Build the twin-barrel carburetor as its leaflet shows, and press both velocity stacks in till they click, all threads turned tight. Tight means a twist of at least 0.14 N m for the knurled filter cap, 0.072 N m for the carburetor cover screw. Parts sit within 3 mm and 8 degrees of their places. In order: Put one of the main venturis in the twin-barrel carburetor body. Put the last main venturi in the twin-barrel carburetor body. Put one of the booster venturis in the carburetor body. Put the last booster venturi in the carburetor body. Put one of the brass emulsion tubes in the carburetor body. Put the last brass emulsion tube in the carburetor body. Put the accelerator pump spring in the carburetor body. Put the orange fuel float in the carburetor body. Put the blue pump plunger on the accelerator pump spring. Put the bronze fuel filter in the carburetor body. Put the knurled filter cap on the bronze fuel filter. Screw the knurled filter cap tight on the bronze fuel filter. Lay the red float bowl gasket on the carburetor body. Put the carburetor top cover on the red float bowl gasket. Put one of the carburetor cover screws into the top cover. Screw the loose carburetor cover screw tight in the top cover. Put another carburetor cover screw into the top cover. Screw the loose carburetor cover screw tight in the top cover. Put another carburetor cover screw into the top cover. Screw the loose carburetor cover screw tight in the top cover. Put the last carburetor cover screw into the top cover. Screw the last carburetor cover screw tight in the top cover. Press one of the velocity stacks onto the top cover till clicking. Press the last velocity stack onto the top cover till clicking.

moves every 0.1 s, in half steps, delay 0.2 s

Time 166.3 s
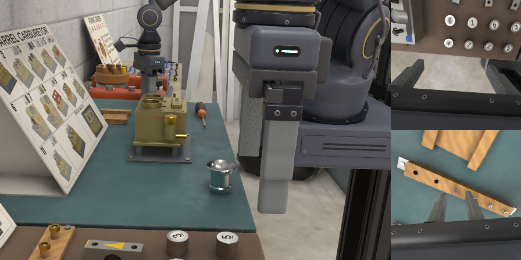C517 R468574555500600500448500585032e509448561 L516538334500600500497500600110e548436391

R502528499
R502524499
R503512501
hold
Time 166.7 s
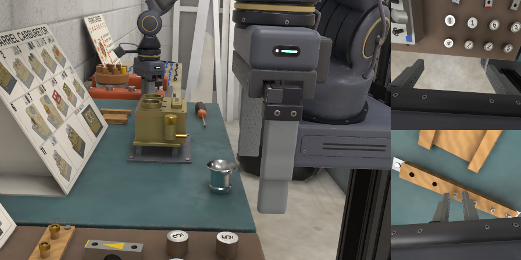C517 R468579555500600500448500585021e505452561 L516538334500600500497500600110e548436391

hold
hold
R502500499500500500479
hold
hold
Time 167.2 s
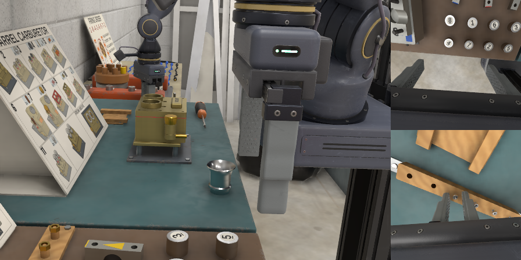C517 R469581555500600500448500585021e504452561 L516538334500600500497500600110e548436391

hold
hold
hold
R501496502
R501480502
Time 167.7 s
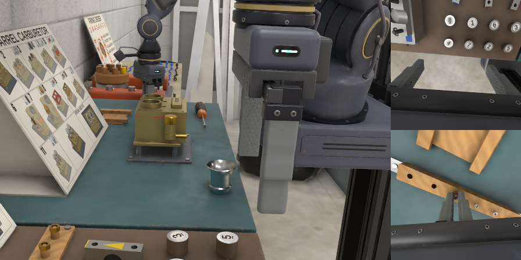C517 R469581555500600500448500585008e504452561 L516538334500600500497500600110e548436391

R502466499500498500500
R503464492500490500500
R503466486500478500500
R503472477500470500500
